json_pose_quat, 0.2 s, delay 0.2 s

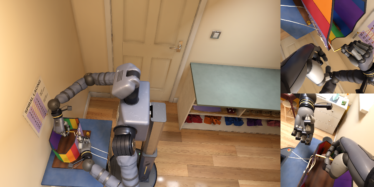R 450 30 331, -33 -9 -94, 2 99 -10, 0, tips 18 37 106, 19 52 108, 7 44 67, -10 42 60, -22 40 54. L 371 53 365, 35 -83 44, -16 41 90, 7, tips 18 -31 107, 18 -62 108, 7 -44 74, -10 -40 66, -21 -39 60. Base. Camera 46 649 1600, -4 -61 -79, -100 -3 7
{"right": {"position": [0.450, 0.030, 0.331], "rotation": [0.165, -0.017, -0.985, 0.050], "gripper": 0.000, "thumb": [0.018, 0.037, 0.106], "index": [0.019, 0.052, 0.108], "middle": [0.007, 0.044, 0.067], "ring": [-0.010, 0.042, 0.060], "little": [-0.022, 0.040, 0.054]}, "left": {"position": [0.371, 0.053, 0.365], "rotation": [0.832, 0.519, 0.108, 0.161], "gripper": 0.007, "thumb": [0.018, -0.031, 0.107], "index": [0.018, -0.062, 0.108], "middle": [0.007, -0.044, 0.074], "ring": [-0.010, -0.040, 0.066], "little": [-0.021, -0.039, 0.060]}, "base": [0.000, 0.000, 0.000]}

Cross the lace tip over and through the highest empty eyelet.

{"right": {"position": [0.440, 0.024, 0.404], "rotation": [0.149, -0.020, -0.987, 0.059], "thumb": [0.019, 0.041, 0.105], "index": [0.020, 0.048, 0.106], "middle": [0.007, 0.044, 0.066], "ring": [-0.010, 0.042, 0.059], "little": [-0.021, 0.040, 0.054]}, "left": {"position": [0.401, 0.036, 0.400], "rotation": [0.838, 0.509, 0.105, 0.168], "thumb": [0.017, -0.031, 0.107], "index": [0.018, -0.062, 0.107], "little": [-0.021, -0.040, 0.060]}}
